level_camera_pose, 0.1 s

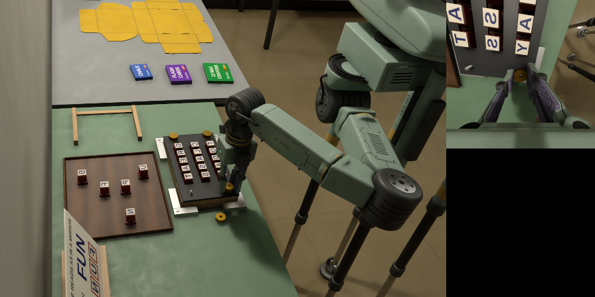R 128 818 850, 0 100 0, 92 0 39, 23. Base. Camera 879, 9 63 77, 99 -14 0
R532704463500600500592500539023 B500500500

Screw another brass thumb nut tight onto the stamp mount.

R532705463500600499599500489018
